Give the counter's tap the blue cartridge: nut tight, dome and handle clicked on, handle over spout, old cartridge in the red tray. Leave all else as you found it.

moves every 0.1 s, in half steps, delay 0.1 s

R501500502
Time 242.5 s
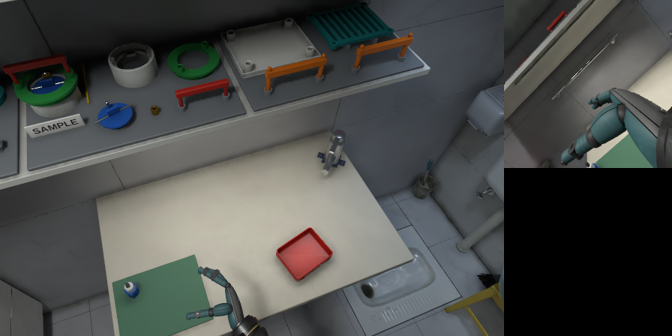C554 R469698303402496517517501599080t513490603i518589604m503590605e478703197

R501496502
R501490502e500490500
R501478502e500478500
R499464503e500462500
R501452502e500452500
R501440502e500446500
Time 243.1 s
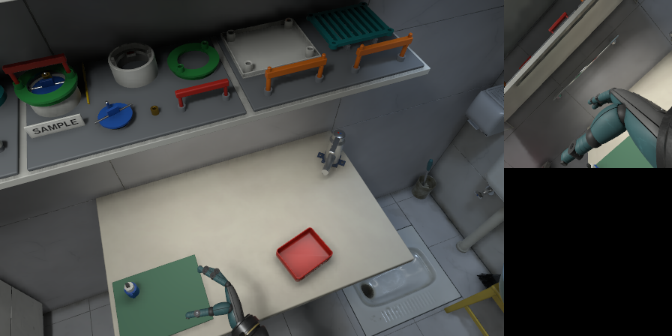C554 R469695303402496517517501599080t513490603i518589604m503590605e478700197

R501432502e500444500
R501432502e500444500
R499440503e500444500
R499444503e500444500
R501444502e500444500
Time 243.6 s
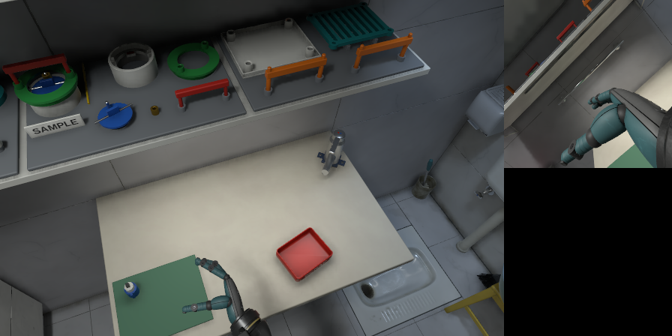C554 R469683303402496517517501599080t513490603i518589604m503590605e478690197

R501444502e500444500
R501442502e500444500
R501444502e500444500
R501446502e500444500
R501446502e500444500
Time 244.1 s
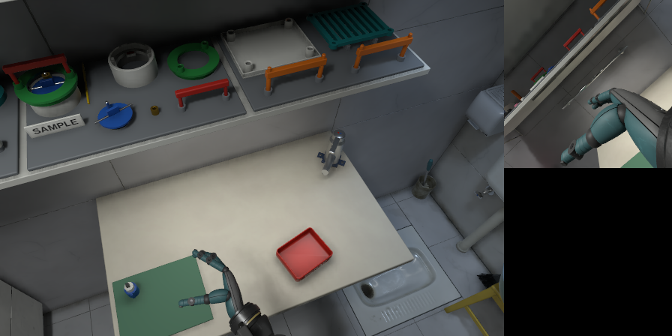C554 R469672303402496517517501599080t513490603i518589604m503590605e478679197

R501446502e500444500
R501444502e500444500
R499446503e500444500
R499446503e500444500
R499444503e500444500
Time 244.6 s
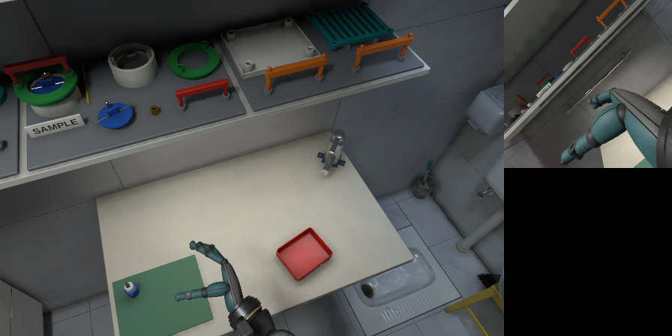C554 R469661303402496517517501599080t513490603i518589604m503590605e478668197

R501444502e500444500
R501442502e500444500
R501444502e500444500
R501446502e500444500
R501450502e499444498
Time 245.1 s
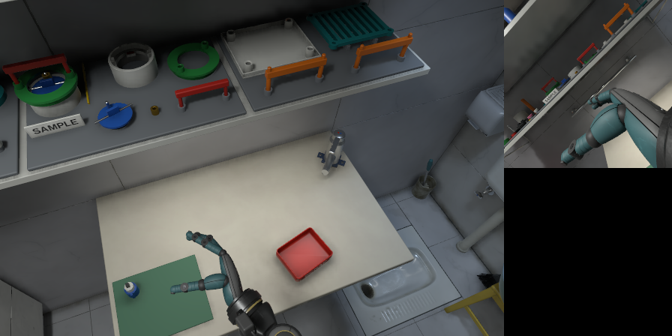C554 R469650303402496517517501599080t513490603i518589604m503590605e478657197

R501458502e499444498
R501468502e500456500
hold
hold
hold
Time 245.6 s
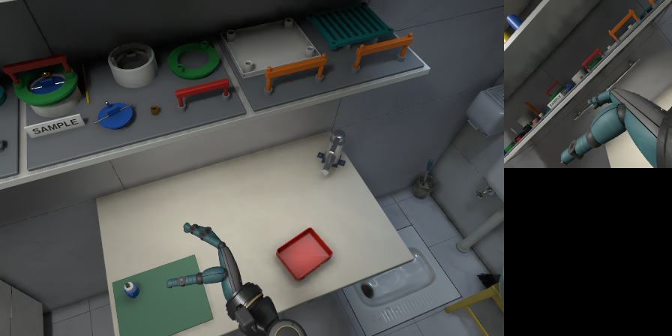C554 R469642303402496517517501599080t513490603i518589604m503590605e478648197

hold
hold
R501504506496500500500
R501520517486498502500
R504544531467498504500e514492526
R506576550447498505500e525490544
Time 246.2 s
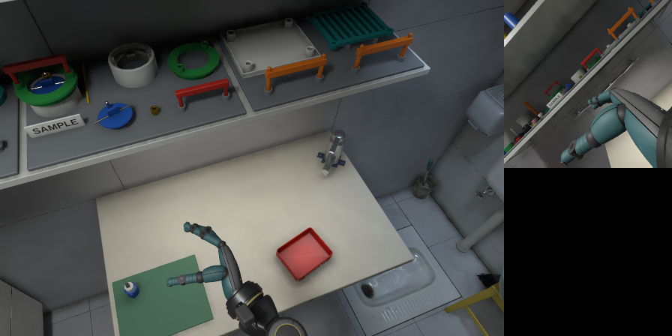C554 R469644303402496517517505598080t513490603i518589604m503590605e478647198

R506612565427500505500e529488562
R505650577408504501500e525488583
R504684584392512495500e517490602
R508714583380522483500e503496616
R514732573375534468500e483504625
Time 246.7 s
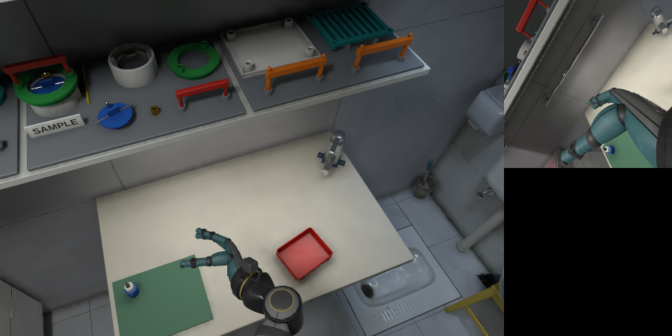C554 R470669317402504519518556581080t513490603i518589604m503590605e483645210

R524738562380546450500e460514627
R541724549393558431500e435524621
R557694542411564413500e414534609
R567646539437568399500e395542591
R567590544464566391500
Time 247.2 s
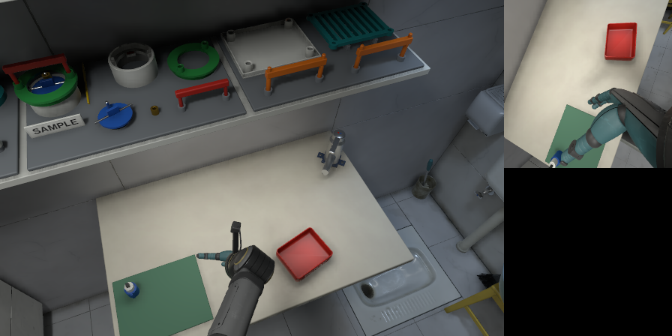C554 R477714328422556528560579513080t513490603i518589604m503590605e476648234

R554534550490558390500
R532488555513546395500
R507456557529534405500e385554509
R482438552535522420500e401550496
R470436545537512437500e420542489
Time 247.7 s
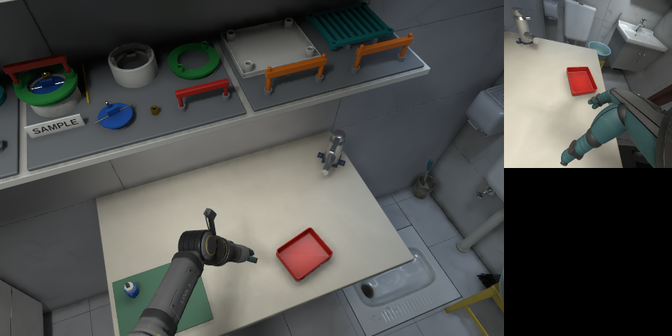C554 R487720338487589543596523482080t513490603i518589604m503590605e454657244

R468444535531506453500e441532488
R475462523521502470500e463522491
hold
R495492504
hold
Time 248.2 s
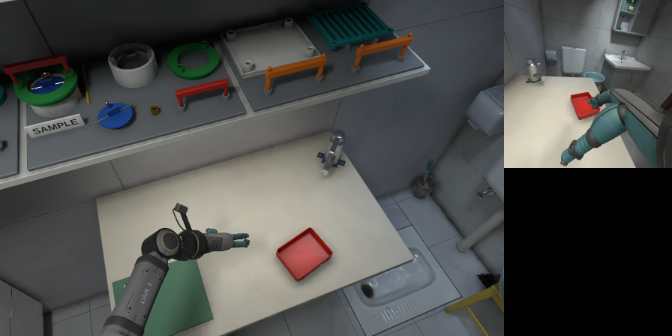C554 R483711343512581557598500480080t513490603i518589604m503590605e443663243

hold
hold
B501497500
B503492501
B506484502
B510475503
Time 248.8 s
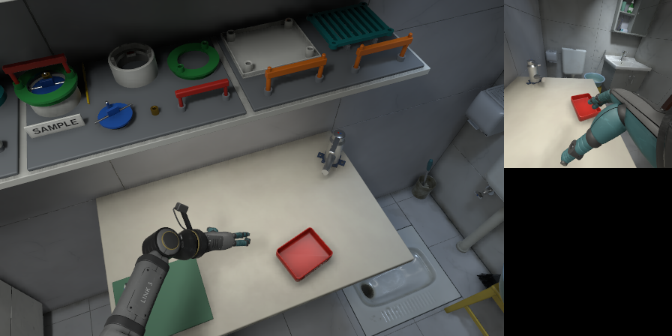C554 R484711345512581557598500480080t513490603i518589604m503590605e443663243

B513467504
B516460505
B518453506
B520447507
B522442508
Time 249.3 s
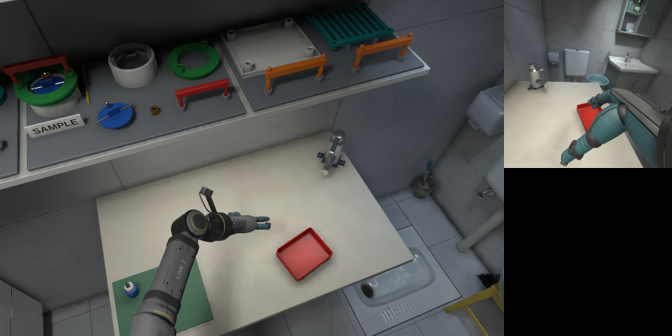C554 R499711357511581558598500482080t513490603i518589604m503590605e458663254

B524439508
B526435508
B527432508
B527431509
B527431509
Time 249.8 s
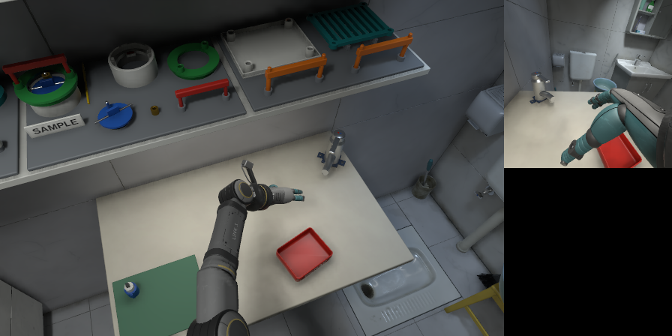C554 R523711378509581558599500485080t513490603i518589604m503590605e485663273

B527431509
B527432508
B526435508
B524439508
B522443508
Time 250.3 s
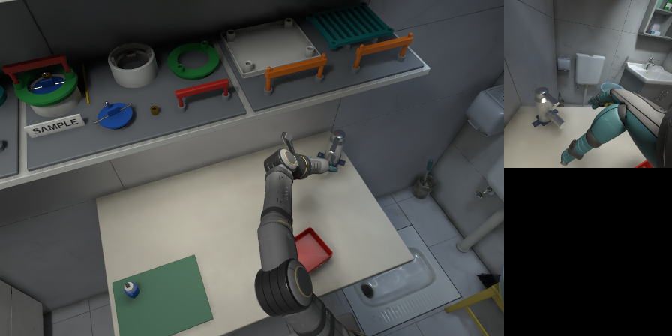C554 R548711401507581558599500488080t513490603i518589604m503590605e513663295

B520448507
B518454506
B516461505
B513468504
B509475503
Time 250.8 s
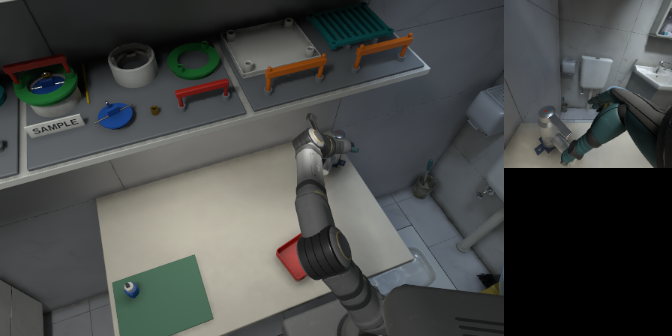C554 R565711417506581558599500490080t513490603i518589604m503590605e533663312

B506483502
B503492501
hold
hold
hold
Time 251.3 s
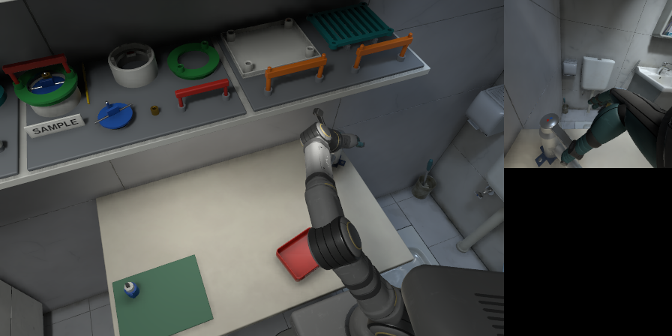C554 R569711421506581558600500490080t513490603i518589604m503590605e539663317

hold
R508518518t500501500i500499500m500499500
R516534534t500506501i500494501m500493500
R518542544t500511501i500489501m500488500
R519538540t500508501i500488501m500488500
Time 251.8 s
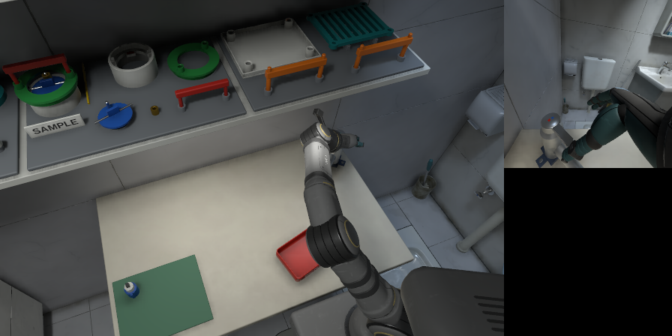C554 R570714424506581558600500490079t513493604i518585605m503586605e539665318

R514526529t500506500i500495500m500495500
R508518518t500505500i500496500m500496500
Rt500502500i500501500m500499500
Rt500514500i500491500m500494500
Rt500502500i500499500m500498500
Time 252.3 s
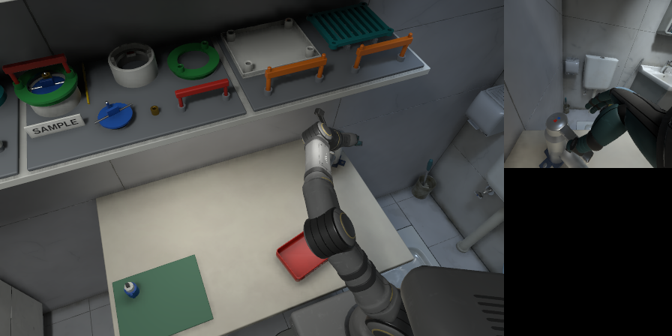C554 R572718429506581558600500490061t513503605i518576606m503576605e539669324

R503500501t500513500i500492500m500495500
Rt500495500i500503500m500501500
hold
hold
hold
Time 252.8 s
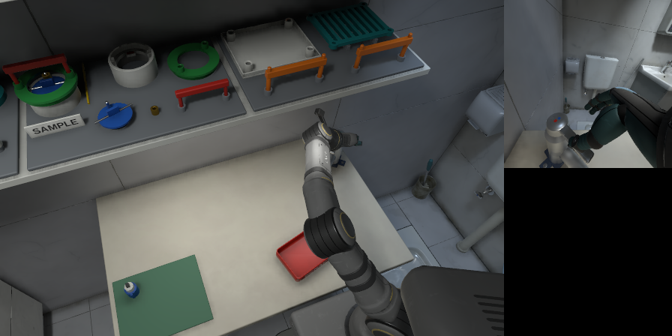C554 R572718429506581558600500490055t513506605i518574606m504574605e539669325

hold
hold
R503514521
R503528540
R506538555
R505540557t500501500i500499500m500498500
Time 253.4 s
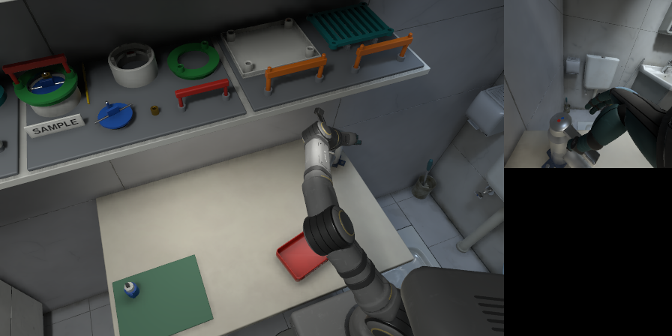C554 R572721432506581558600500490058t513504605i518574606m504574605e539670327

R505538553t500503500
R506534546501498502500t501515499i500491499m500495499
R504524531t500502500i500498500m500499500
Rt500512499i500492500m500495500
Rt499495500i500503500m500501500
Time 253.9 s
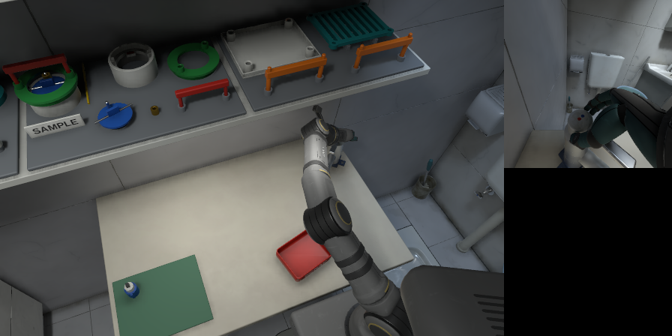C554 R573727441505581558600500491046t513511605i518569605m504571605e541678336

R501500502t500501500i500498500m500498500
Rt500498500i500495500m500495500
Ri500495500m500495500
Rt500499500i500495500m500495500
Ri500500499m500495500
hold
Rt500508499i500494499m500498499
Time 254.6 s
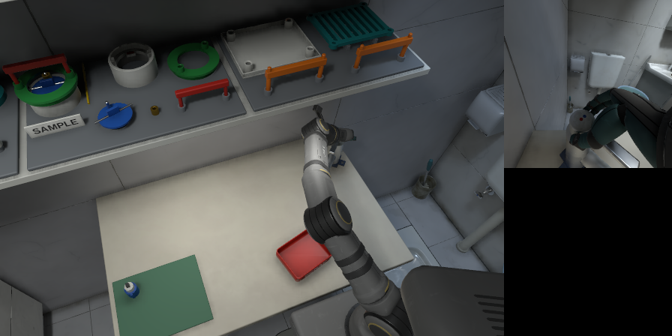C554 R573728441505581558600500491041t513511605i518565605m504564605e541678337

Rt502522495i500485497m500494498
Rt503534489i499477494m500489496
Rt503536488i499475493m500488496
Rt503536487i499474492m500486496
hold
Rt504536487m501486496
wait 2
R501492502
R501484502
R501478502
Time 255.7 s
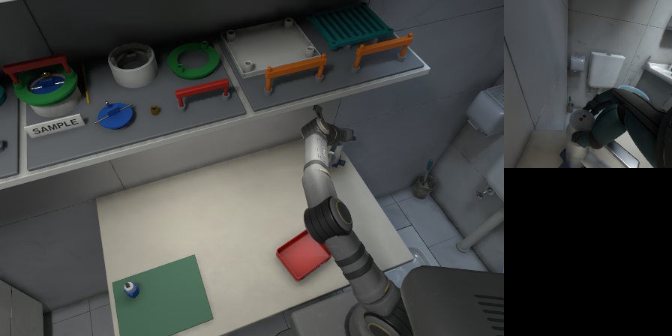C554 R573727441505581558600501491035t512515604i519563605m503563605e541678337

R500472500502500499500
R502480499
hold
Rt509536487i498474492m501489497
hold
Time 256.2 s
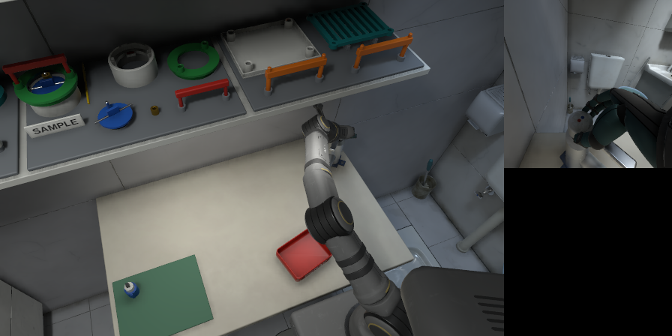C554 R573724441505581559600500491033t508516604i520562605m503561605e542677336

hold
hold
R501492502t509533488i496477492
R501486502t509529490i496479493m500491497
R499482503t508526492i497481494m500492498
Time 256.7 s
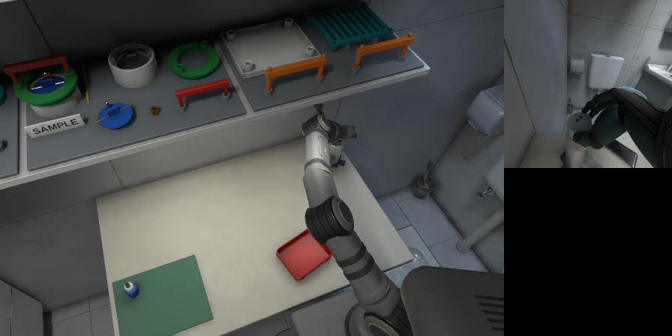C554 R573723441505581559600500491032t511516604i518561605m504561605e542677336

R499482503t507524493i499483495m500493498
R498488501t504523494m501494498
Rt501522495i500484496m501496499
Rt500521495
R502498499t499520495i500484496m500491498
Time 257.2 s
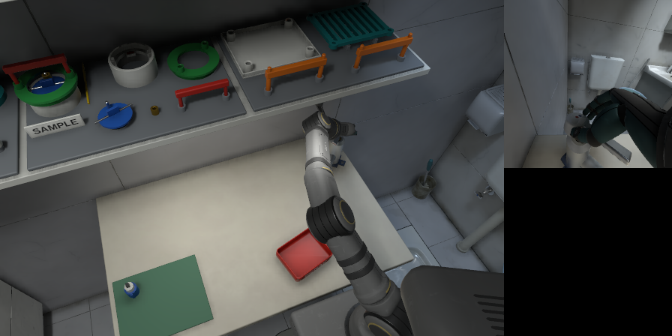C554 R573721441505581559600500491024t518521604i517556604m503561605e542676336

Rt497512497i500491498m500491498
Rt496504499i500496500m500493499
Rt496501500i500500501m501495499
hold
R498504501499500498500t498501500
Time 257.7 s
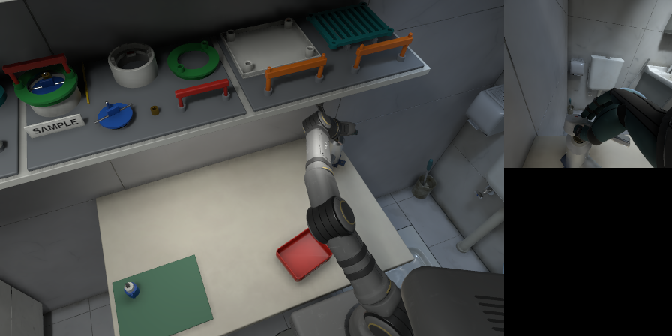C554 R573720441505581559600500491020t515524604i517553605m503560606e542676336

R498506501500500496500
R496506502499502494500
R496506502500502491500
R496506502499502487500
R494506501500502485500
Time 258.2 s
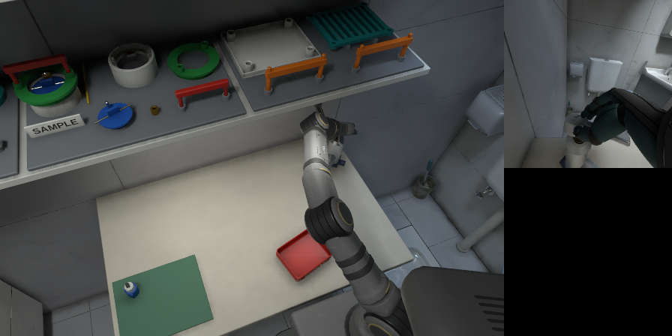C554 R573720441509580559599496490021t514523604i517553605m504560606e542677336

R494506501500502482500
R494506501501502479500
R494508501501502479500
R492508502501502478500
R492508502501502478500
